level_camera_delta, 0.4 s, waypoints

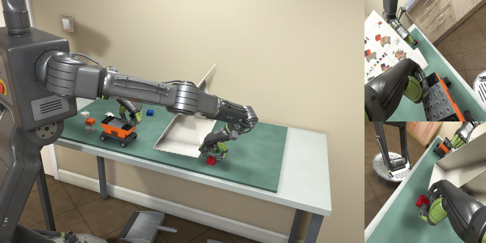R 140 667 1001, 0 100 0, -93 0 37, 8, tips 18 31 106, 18 63 107, 7 45 63, -10 42 56, -22 42 51. L -187 603 1127, 0 100 0, -91 0 41, 0, tips 17 -39 103, 20 -52 105, 6 -44 74, -10 -40 66, -22 -39 60. Base. Camera 693, 2 45 89, 100 -4 0

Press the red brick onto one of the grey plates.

R500502500500500500492t501507497i501494497m500500500r500500500l500500500 L498504500499500501500t501497501i501503500m500500497r500500497l501500497 B500500500
